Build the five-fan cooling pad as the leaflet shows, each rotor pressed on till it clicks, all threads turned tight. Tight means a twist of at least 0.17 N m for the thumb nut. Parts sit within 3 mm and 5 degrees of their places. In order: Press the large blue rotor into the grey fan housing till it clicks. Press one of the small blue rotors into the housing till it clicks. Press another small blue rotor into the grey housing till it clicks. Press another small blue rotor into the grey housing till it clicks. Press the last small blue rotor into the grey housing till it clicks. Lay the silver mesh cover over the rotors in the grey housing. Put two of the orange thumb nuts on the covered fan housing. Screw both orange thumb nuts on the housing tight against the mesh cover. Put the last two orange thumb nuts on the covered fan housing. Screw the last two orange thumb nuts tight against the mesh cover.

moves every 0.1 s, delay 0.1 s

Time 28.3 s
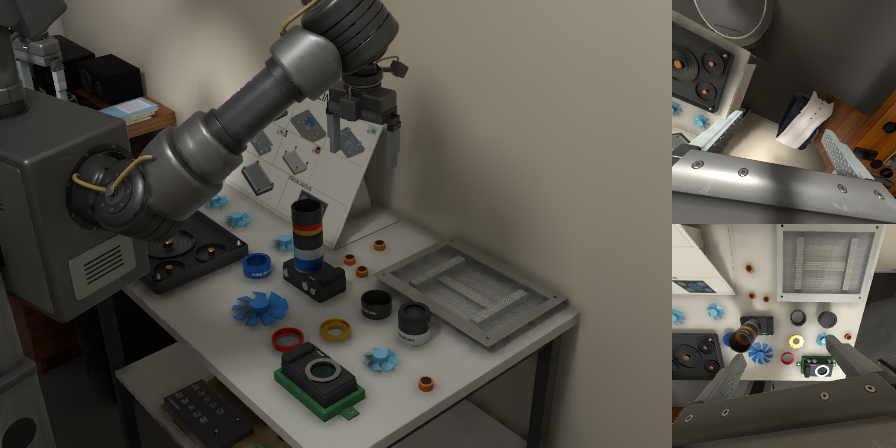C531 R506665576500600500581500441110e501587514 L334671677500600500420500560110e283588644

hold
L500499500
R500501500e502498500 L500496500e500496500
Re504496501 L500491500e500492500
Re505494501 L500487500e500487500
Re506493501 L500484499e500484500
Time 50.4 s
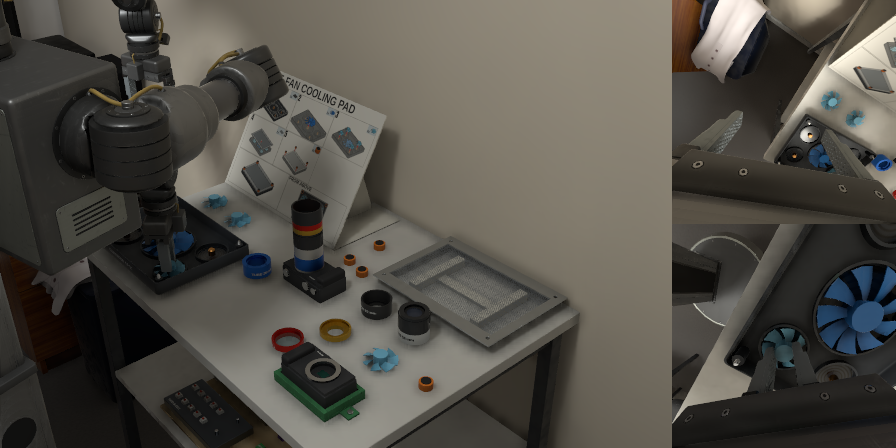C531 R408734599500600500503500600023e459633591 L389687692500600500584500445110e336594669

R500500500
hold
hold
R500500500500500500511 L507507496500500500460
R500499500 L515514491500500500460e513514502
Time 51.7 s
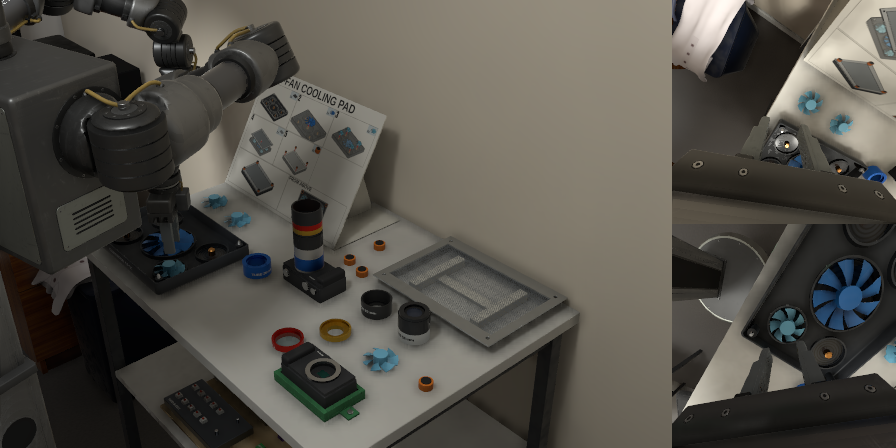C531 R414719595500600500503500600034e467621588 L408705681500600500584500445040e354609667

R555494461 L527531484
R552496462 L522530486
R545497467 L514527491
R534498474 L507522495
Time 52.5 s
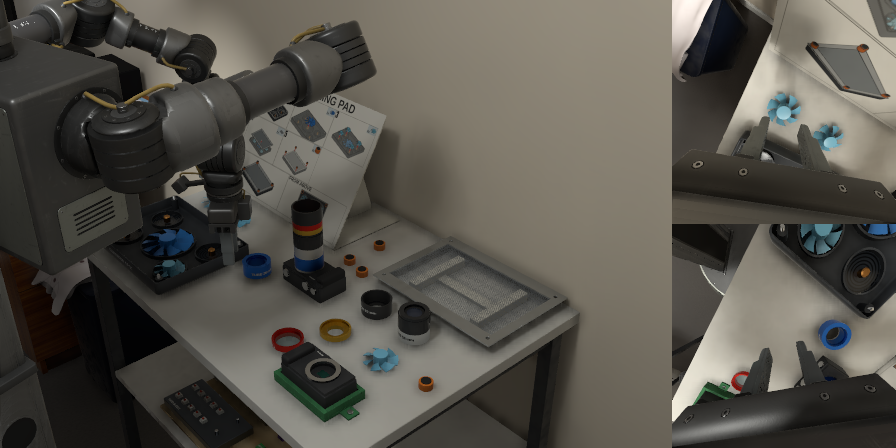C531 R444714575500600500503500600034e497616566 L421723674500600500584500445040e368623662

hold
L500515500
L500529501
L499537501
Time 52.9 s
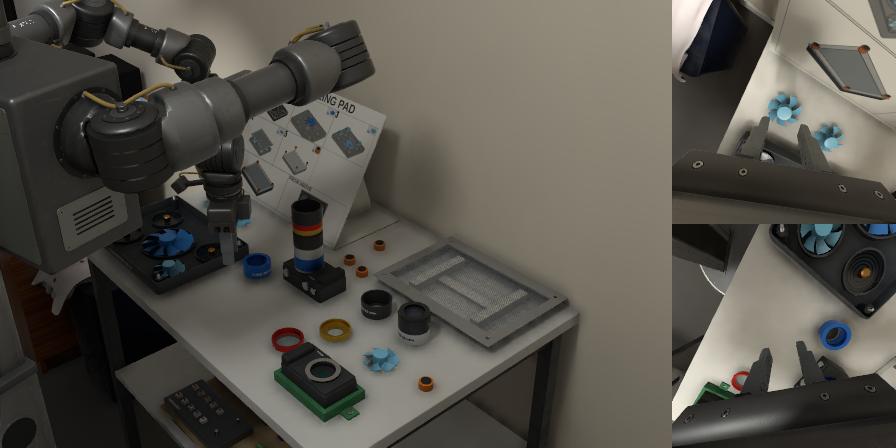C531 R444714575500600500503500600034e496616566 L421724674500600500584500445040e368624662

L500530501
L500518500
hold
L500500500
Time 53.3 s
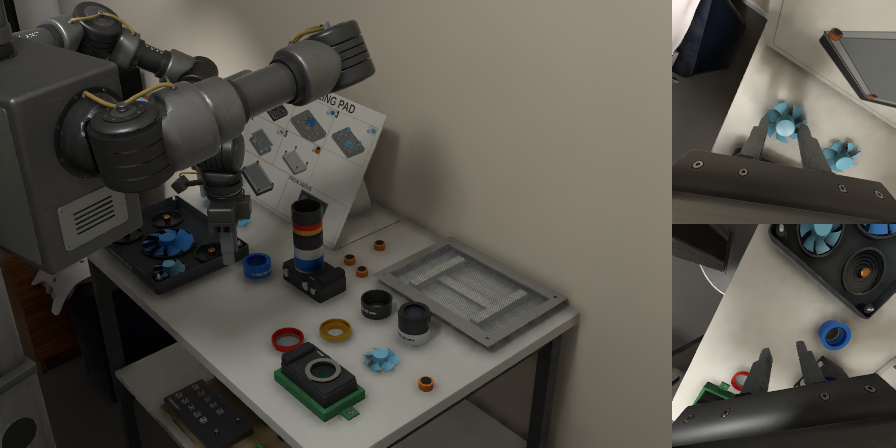C531 R444714575500600500503500600034e496616566 L421736674500600500584500445040e370632661

hold
hold
L500500501500500500460
hold
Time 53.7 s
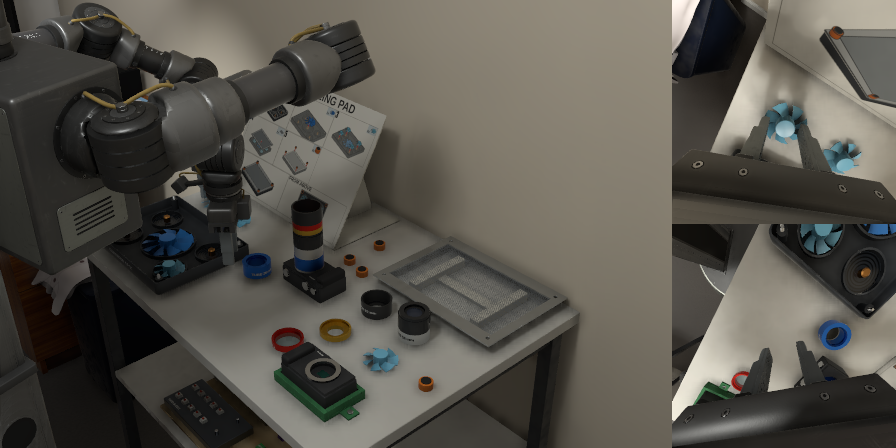C531 R444714575500600500503500600034e496616566 L421736674500600500584500445040e370633661

hold
hold
hold
hold
L499491499
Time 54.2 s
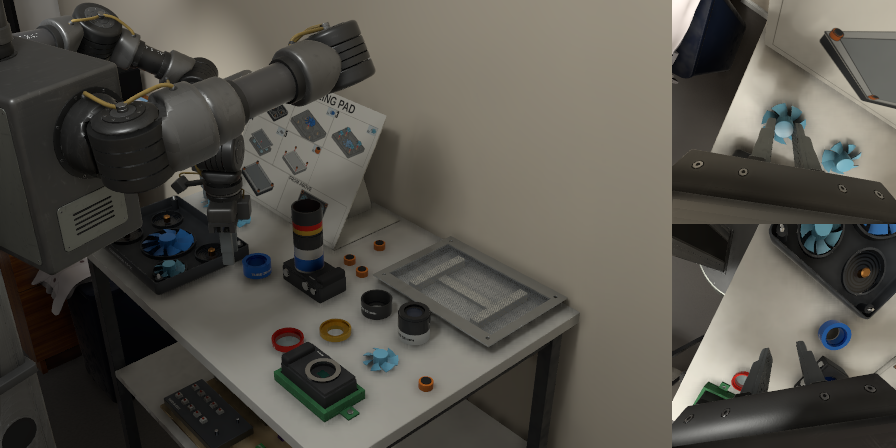C531 R444714575500600500503500600034e496616566 L421736674500600500584500445024e371633661

L499475499
R500499500 L493459494e487465510
L483451485
L469458473
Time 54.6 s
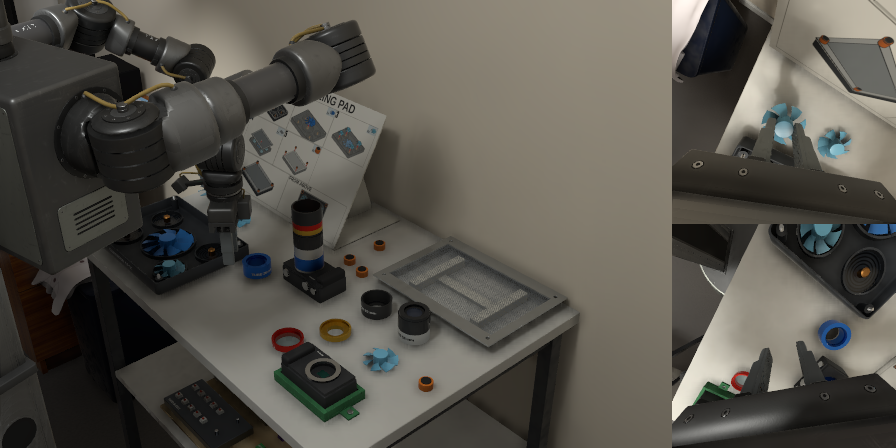C531 R444714575500600500503500600034e496616566 L419726673500600501584500445024e368626662

L457474463
L448489456
L444497453
L445500452e469497510
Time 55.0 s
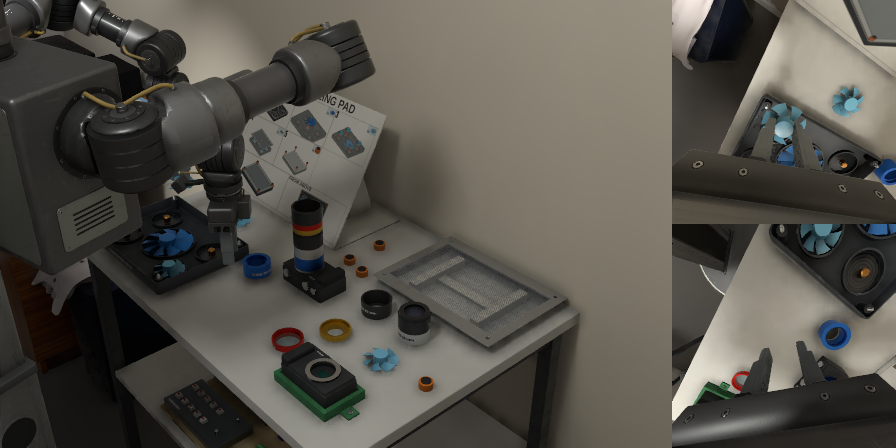C531 R444714575500600500503500600034e496615566 L406717661501600501584500445024e354616669

L445501452
L449506455
L456514462
L468522473
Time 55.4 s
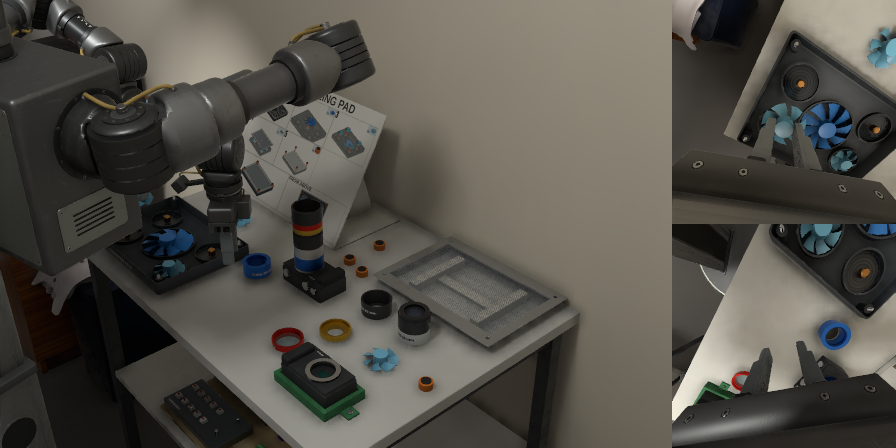C531 R444714575500600500503500600034e496615566 L384717641501600501584500445024e343616672

L483524485
L495518494
L499510499
hold
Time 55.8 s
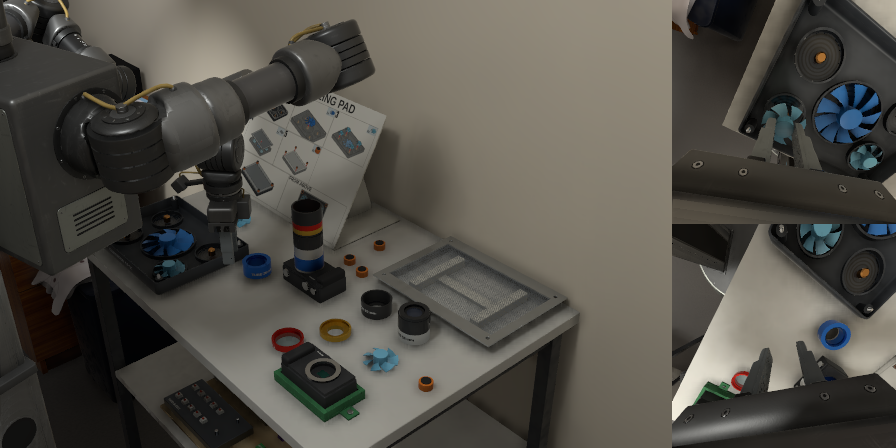C531 R444714575500600500503500600034e496615566 L378725635500600500584500445024e342624672

hold
hold
L501506500
L501512500
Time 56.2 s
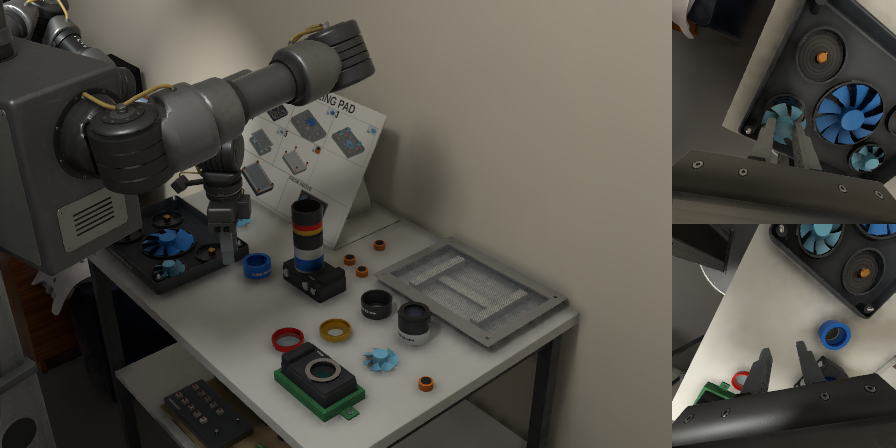C531 R444714575500600500503500600034e496615566 L378726635500600500584500445024e341625672

L501515500
L501513500
L500511500
L500511500e501506500
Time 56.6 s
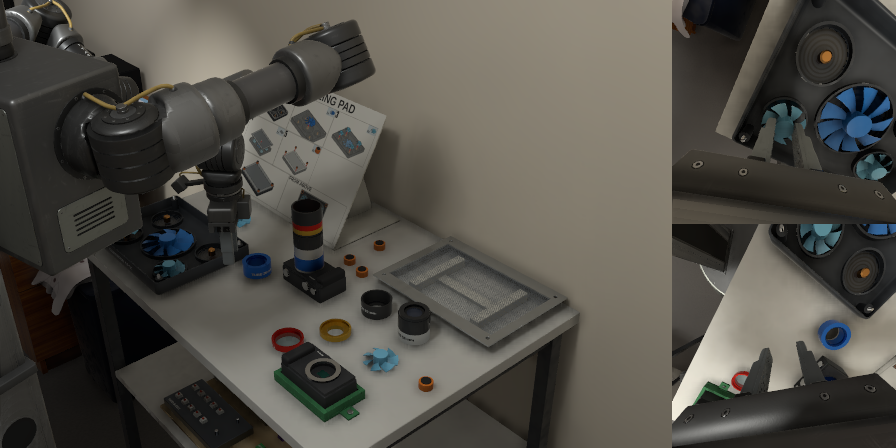C531 R444714575500600500503500600034e496615566 L378731635500600500584500445024e342629672

L500512500
L500513500
L500512500
L499514500
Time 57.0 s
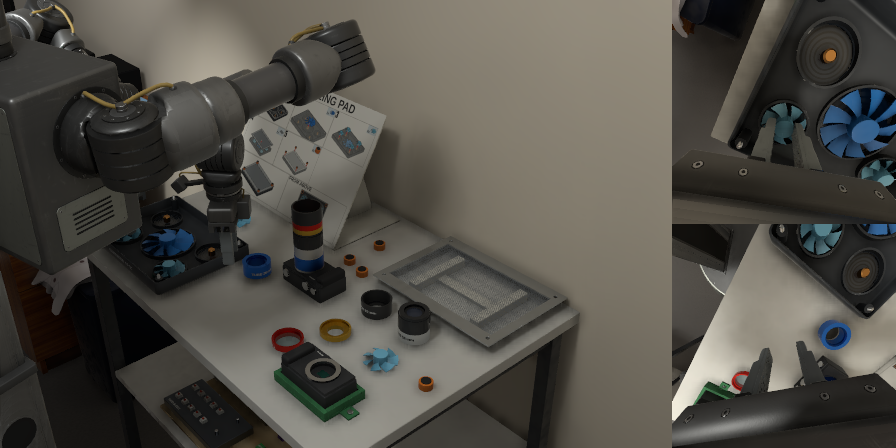C531 R444714575500600500503500600034e496615566 L378734635500600500584500445024e342631672

L499515500
hold
L499510500
L499506500
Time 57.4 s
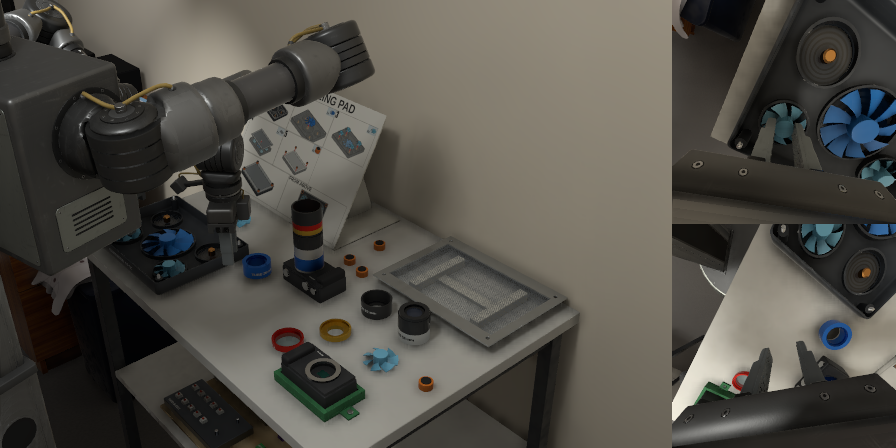C531 R444714574500600500503500600034e496616566 L378734635501600501584500445024e342631672

L499503500
L499501500
L500500500
hold
hold
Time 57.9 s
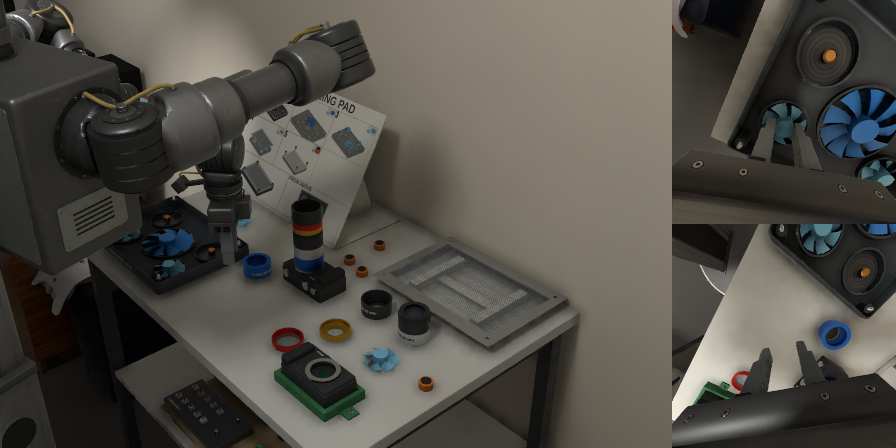C531 R444714575500600500503500600034e496615566 L378734635500600500584500445024e342631672

L500500500500500500516
L500499500
L500498500
L500494500
L502478500
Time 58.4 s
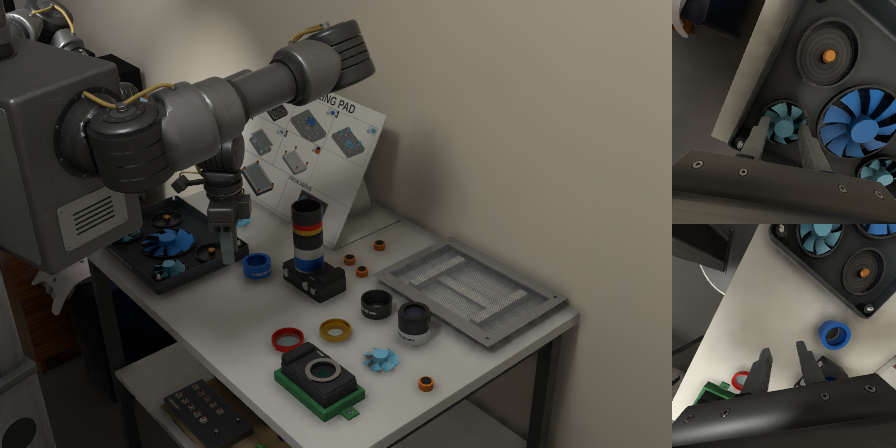C531 R444714575500600500503500600034e496615566 L378733635500600500584500445040e342631672

L508462502
L526457507e513462497
L546463511e526465492
L563478515e540478486
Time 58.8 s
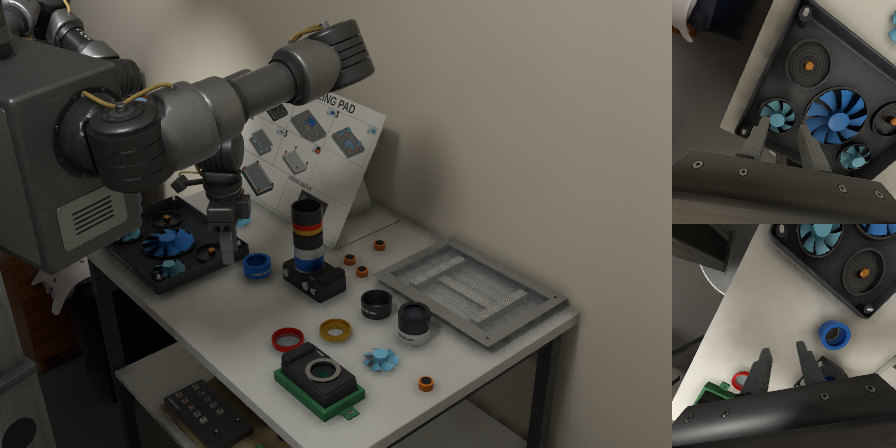C531 R444714575500600500503500600034e496615566 L384720637501600500584500445040e343621672

L570491517
L572499518
L572501518
L572502518500500500500
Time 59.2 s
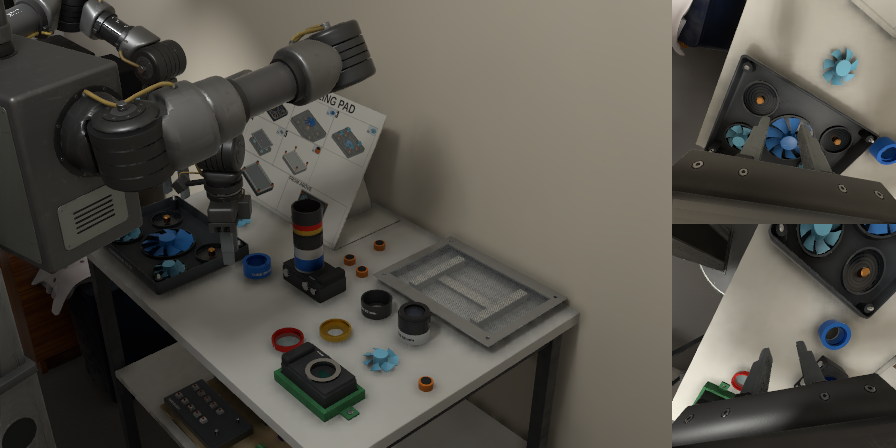C531 R444714575500600500503500600034e496615566 L410716644500600500584500445040e360616666

L568505517
L554514513
L537521509
L517518505
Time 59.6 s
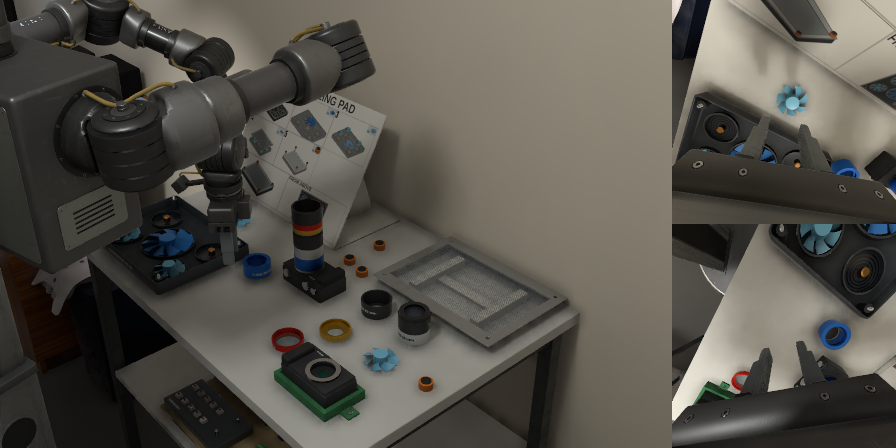C531 R444714575500600500503500600034e496615566 L434719651499600499584500445040e379620656

hold
L500502502
hold
L500501500
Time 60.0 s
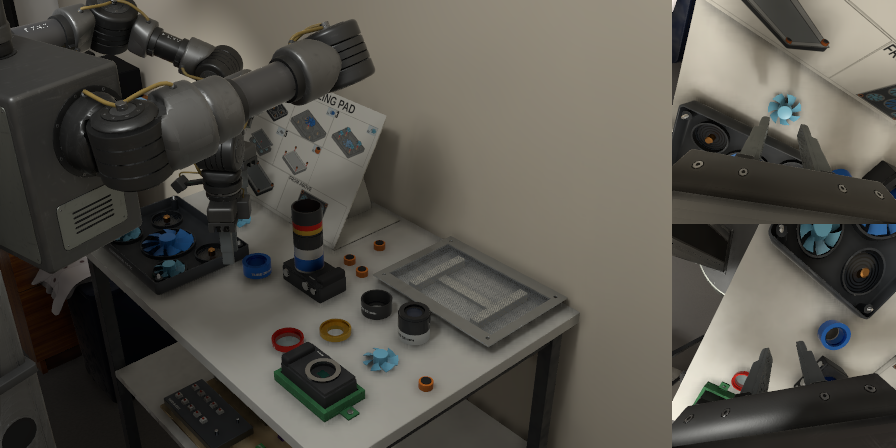C531 R444714575500600500503500600034e496615566 L436722652500600500584500445040e383624653

L499509500
L498523501
L498533501
L499534501
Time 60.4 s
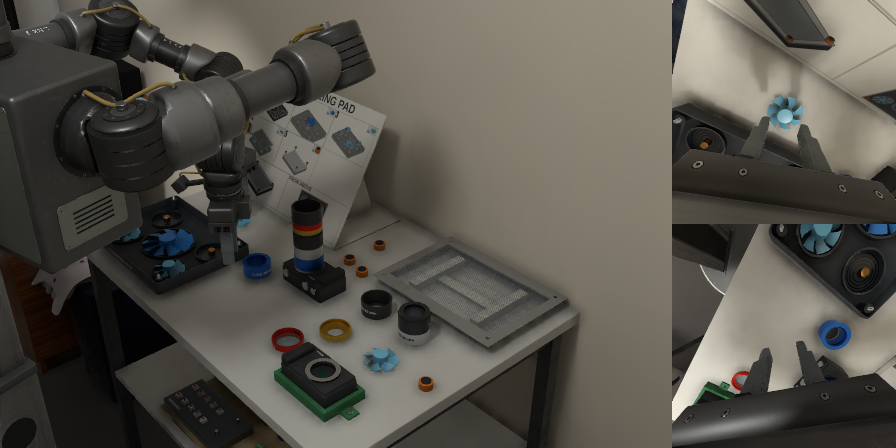C531 R444714575500600500503500600034e496615566 L436728652500600500584500445040e383626652

L500525500
hold
L500503499
hold
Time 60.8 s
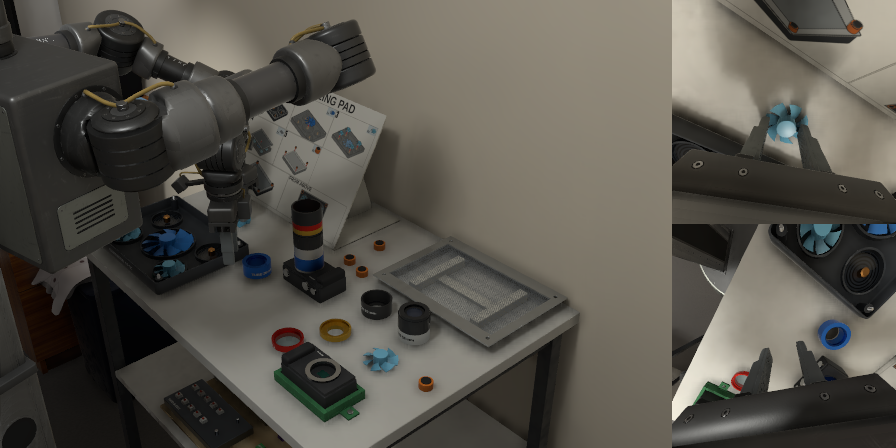C531 R444714575500600500503500600034e496615566 L436736652500600500584500445040e384634651

hold
L500500500500500500460
hold
hold
hold
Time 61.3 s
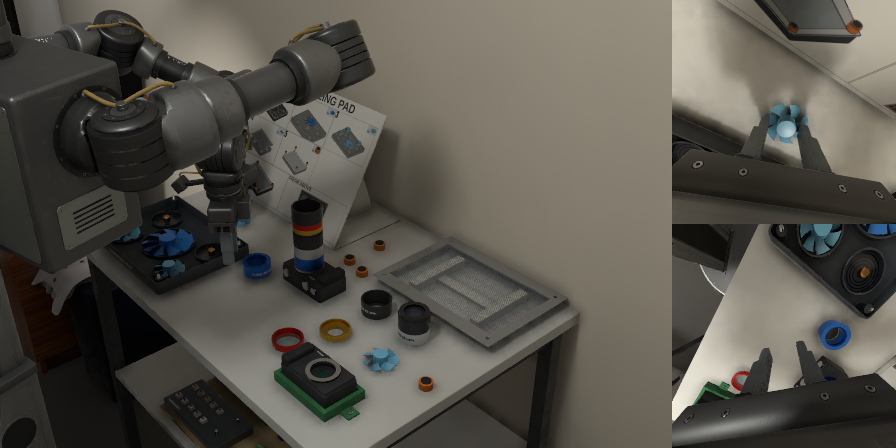C531 R444714575500600500503500600034e496615566 L436736652500600500584500445039e384634651

hold
hold
L500497500
L500484500e498485503
L497469500e494474508
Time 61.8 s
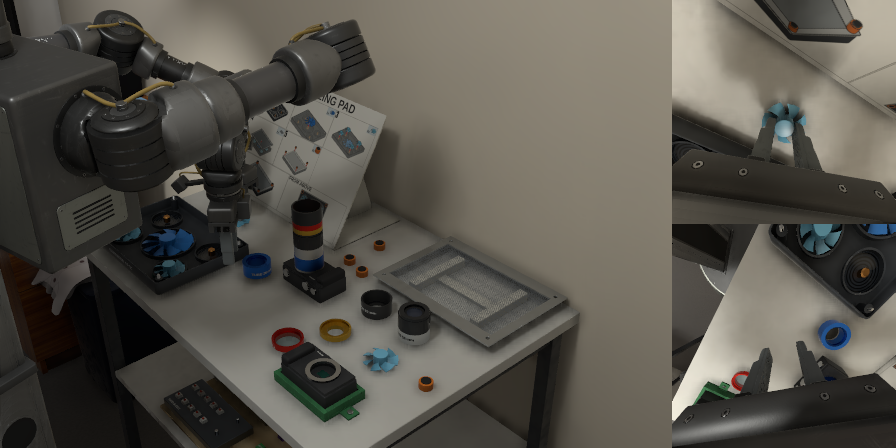C531 R444714575500600500503500600034e496615566 L436736652500600500584500445024e384634651

L487456500e484465517
L474453500e473461523
L456464501
L443480501499500500500
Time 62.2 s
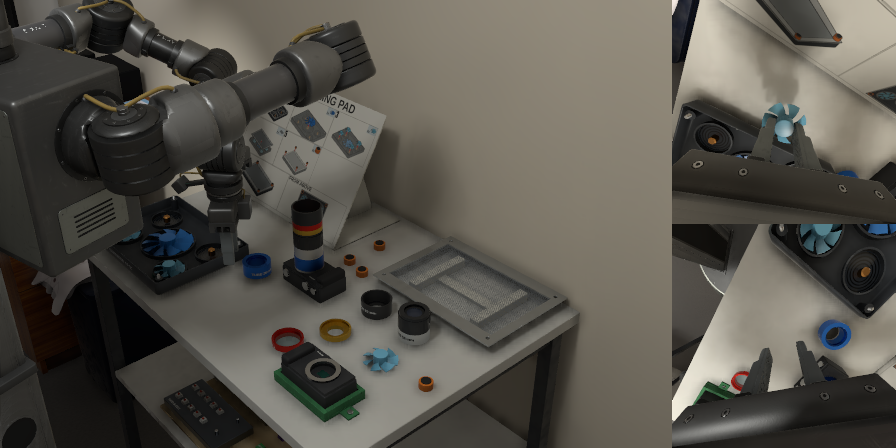C531 R444714575500600500503500600034e496616566 L432722652500600501584500445024e378622656

L434495501
L435501501
L444511500
L456519500
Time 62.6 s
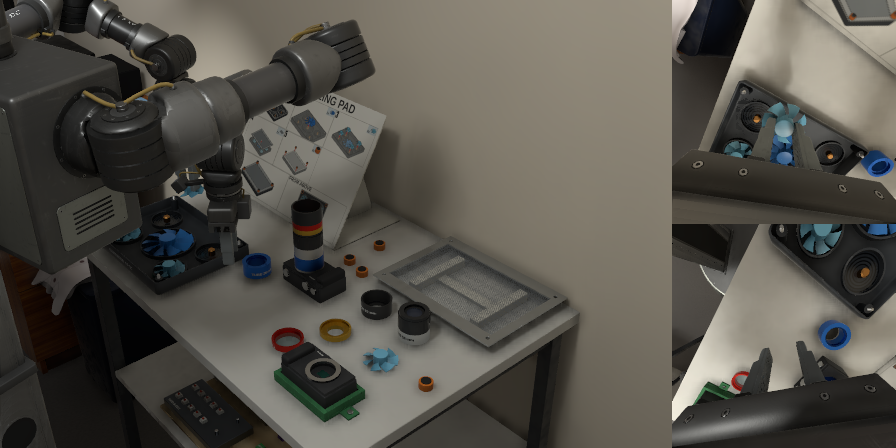C531 R444714575500600500503500600034e496615566 L409717652501600500584499445024e359616667

L474522499
L488521500
L498513500
hold
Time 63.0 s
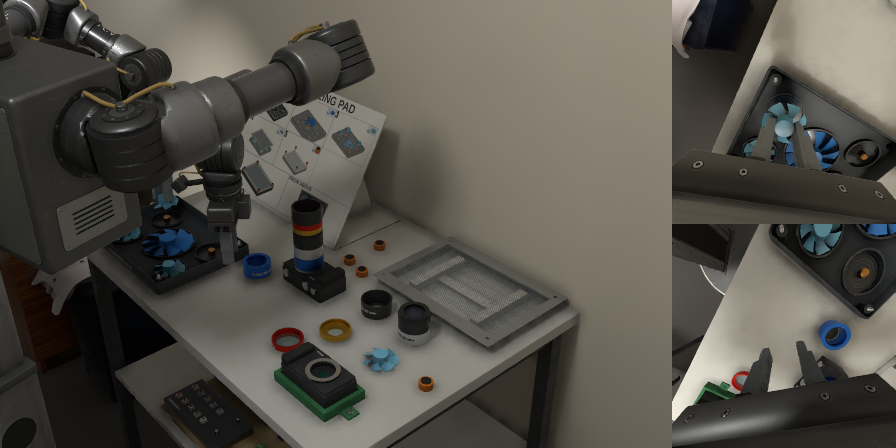C531 R444714575500600500503500600034e496615566 L397724651500600500584500445024e349621670

hold
hold
hold
L500507499
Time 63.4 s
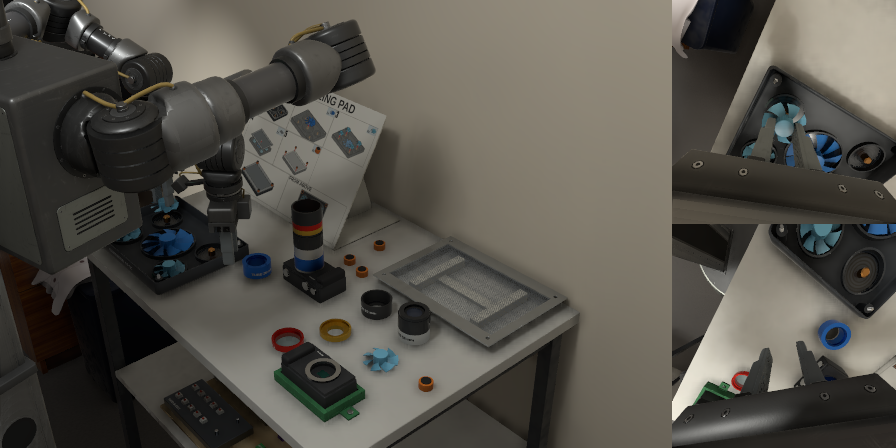C531 R444714575500600500503500600034e496615566 L397726651500600500584500445024e350623670

L500513499
L500516499
L500513499
L500511500
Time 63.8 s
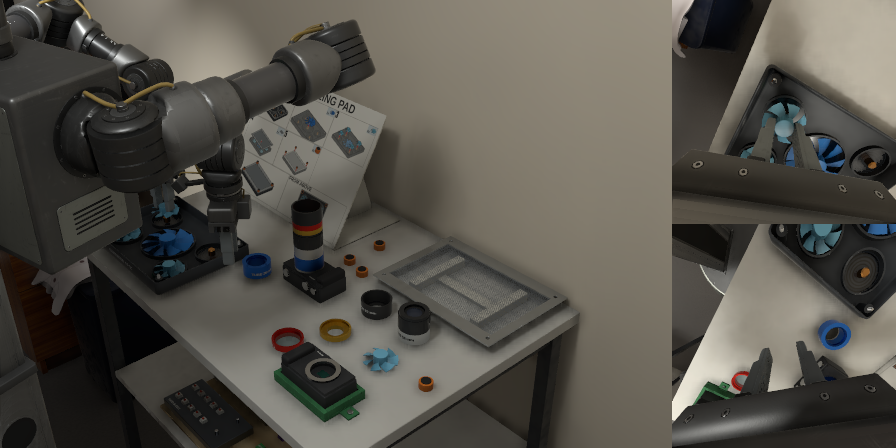C531 R444714575500600500503500600034e496615566 L397729651500600500584500445024e350625670

L500511499e502506499
L500511500e505505498
L500512500
L500513500
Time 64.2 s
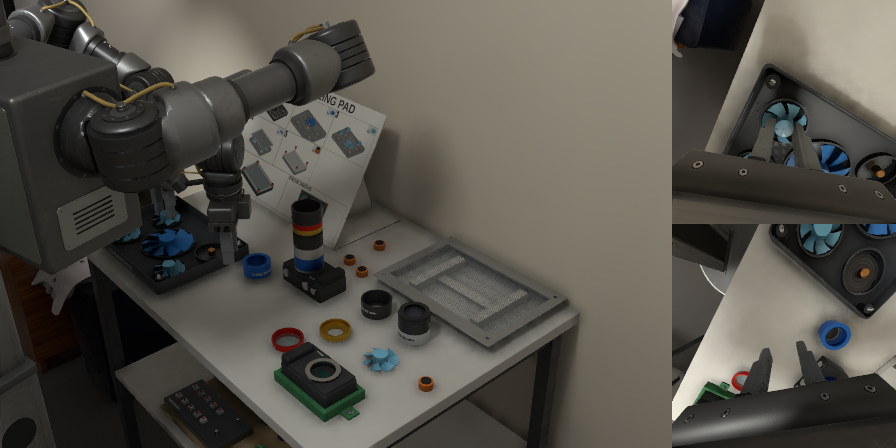C531 R444714575500600500503500600034e496615566 L397734651500600500584500445024e351628669

L500517500
L500518500
L500516500
L500511500
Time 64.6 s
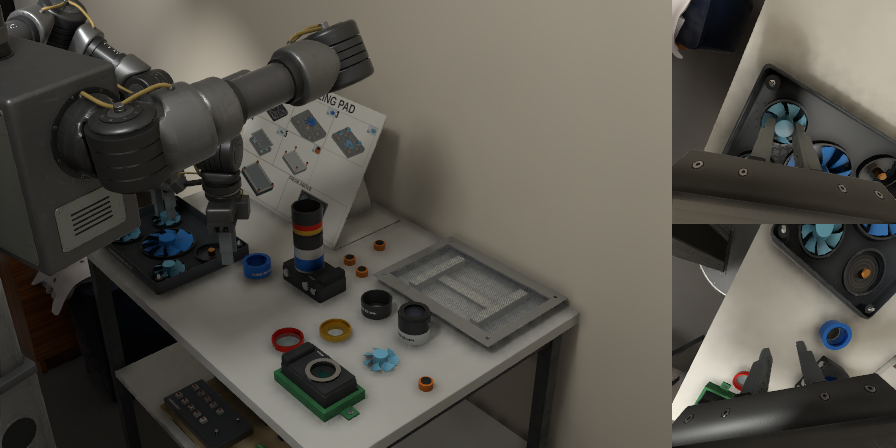C531 R443714574500600500503500600034e496616566 L397734651500600501584500445025e352628669

L500505500
L500502500
L500500500
L500499500
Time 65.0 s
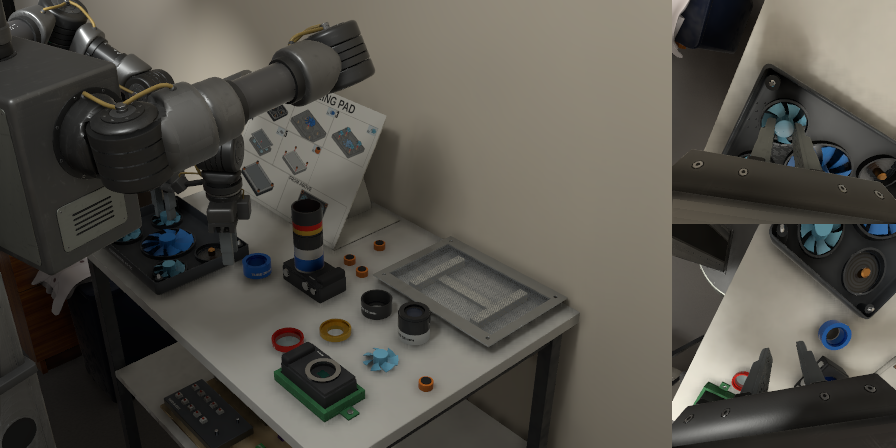C531 R444714575500600500503500600034e496616566 L397734651500600500584500445024e352628669

hold
hold
R515501488500500500505e513499484 L500499500500500500511
R532502476e528497464 L500498500
R548502464 L500497499
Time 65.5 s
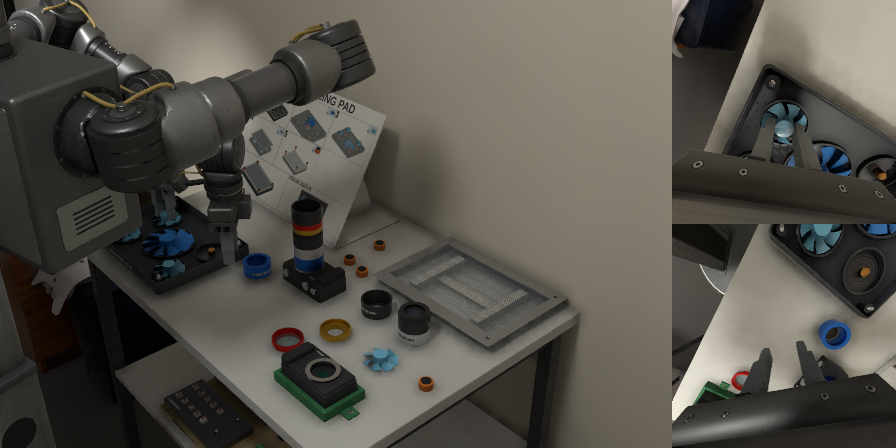C531 R445714574500600500503500600034e498615565 L397734651500600500584500445029e352628669

R555502459 L501493499
R557502456 L498477501
R558502456 L493459506
R557502457 L479453519
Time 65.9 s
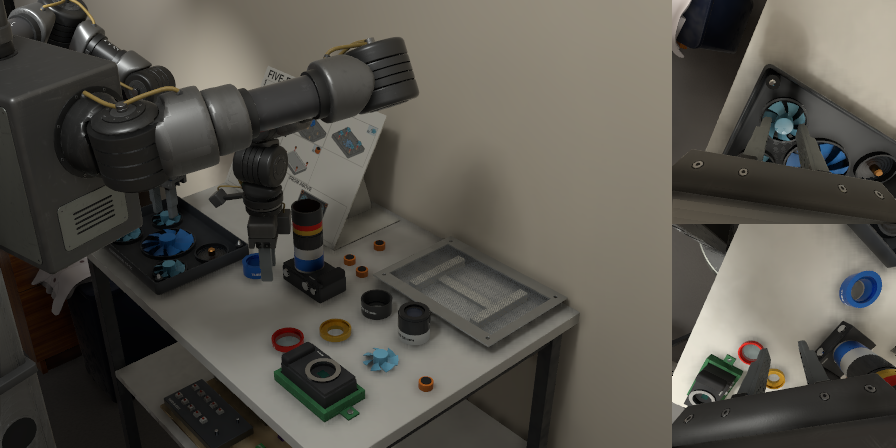C531 R466715560500600500503500600039e514615539 L397731651500600500584500445035e351626670

R556502457 L465459531
R557502457 L459474537e450477509
R557502456e497510412 L463487534e456486506
R558504457e490510421 L477496521
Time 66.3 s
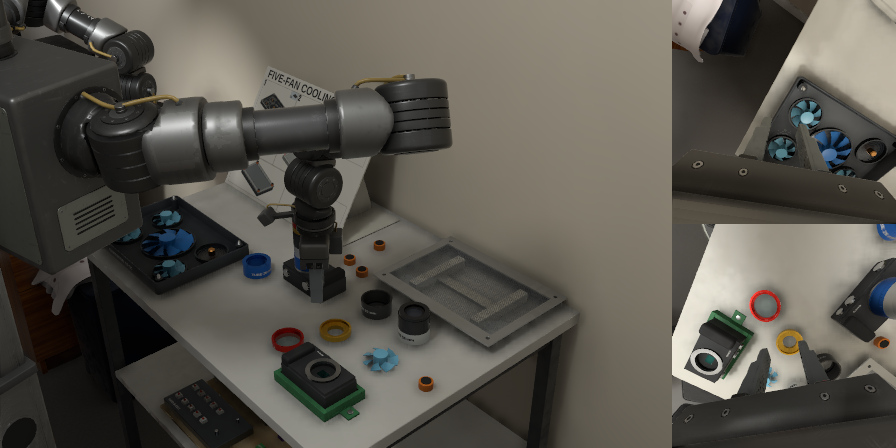C531 R488715544499600500503500600039e522617503 L386715660500600500584500445035e335614673

R556507458e487511435
R544515468e490511458
R529521479e495511478
R513518490
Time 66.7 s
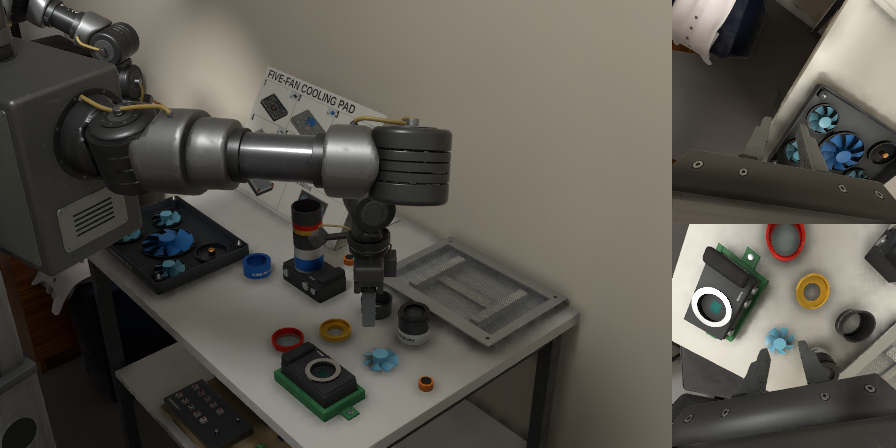C531 R509718530499600500503500600039e519621477 L380713665500600500584500445035e329612673

hold
R500500501
hold
hold
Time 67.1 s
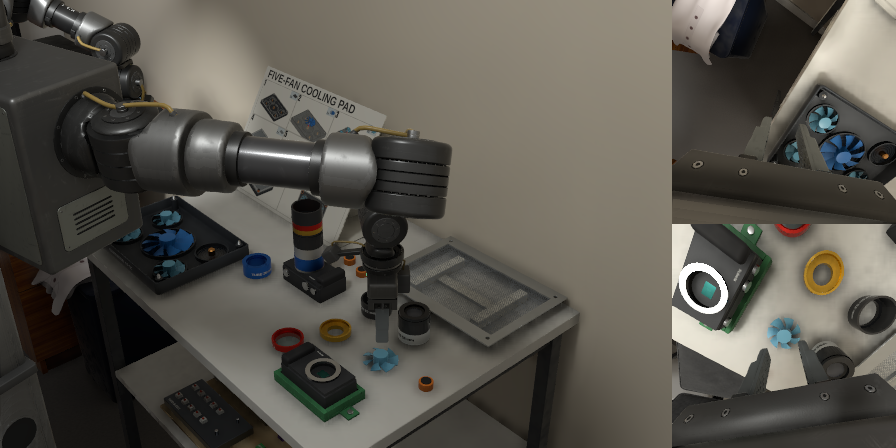C531 R512723527500600500503500600039e518623475 L380714666500600500584500445035e329612673

R499516501
R498530502
R498536502e503518512
R499529501e501518508
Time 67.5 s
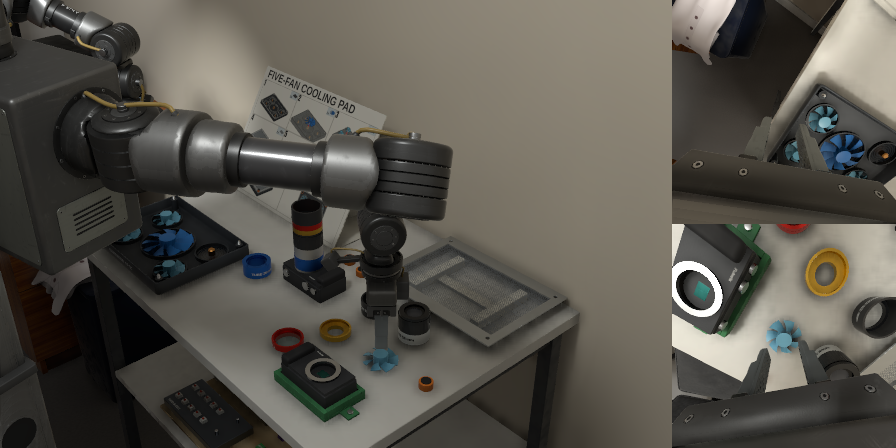C531 R512728528500600500503500600039e519625477 L380714665500600500584500445035e329613673

R499518500
hold
hold
hold
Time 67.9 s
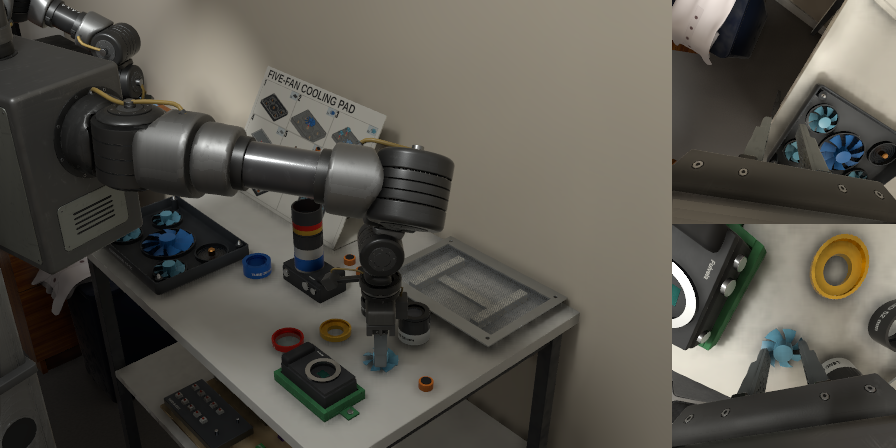C531 R512736528500600500503500600039e519630479 L380714665500600500584500445035e329612673

hold
R500500500500500500460
hold
hold
